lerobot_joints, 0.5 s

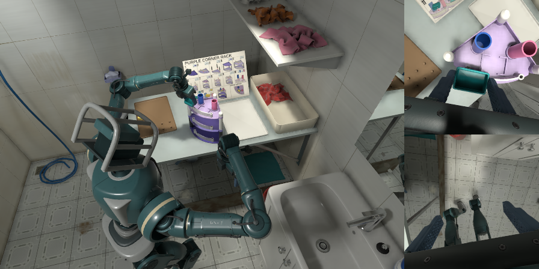R joints 107 52 -84 116 -72 102 -103, 381 -202 227, 0 0 -100, -18 -98 0, 110. L joints 113 46 -91 92 -89 93 55, 538 243 282, 33 5 -94, 16 -99 1, 59. Torso joints 392. Base. Camera -70 -630 1165, 41 54 -74, 75 -66 -6
{"right_j1.pos": 106.6, "right_j2.pos": 52.2, "right_j3.pos": -84.5, "right_j4.pos": 116.3, "right_j5.pos": -72.3, "right_j6.pos": 102.1, "right_j7.pos": -103.4, "right_grip.pos": 100, "left_j1.pos": 113.1, "left_j2.pos": 45.6, "left_j3.pos": -91.1, "left_j4.pos": 91.9, "left_j5.pos": -89.2, "left_j6.pos": 93.4, "left_j7.pos": 55.0, "left_grip.pos": 53, "t1.pos": 391.5, "forward.pos": 0.0, "left.pos": 0.0, "turn_left.pos": 0.0}

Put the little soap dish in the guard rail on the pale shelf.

{"right_j1.pos": 106.6, "right_j2.pos": 52.2, "right_j3.pos": -84.4, "right_j4.pos": 116.3, "right_j5.pos": -72.3, "right_j6.pos": 102.0, "right_j7.pos": -103.4, "right_grip.pos": 100, "left_j1.pos": 110.3, "left_j2.pos": 34.1, "left_j3.pos": -93.3, "left_j4.pos": 81.2, "left_j5.pos": -91.8, "left_j6.pos": 90.3, "left_j7.pos": 59.7, "left_grip.pos": 44, "t1.pos": 391.6, "forward.pos": -0.1, "left.pos": -0.1, "turn_left.pos": 0.0}
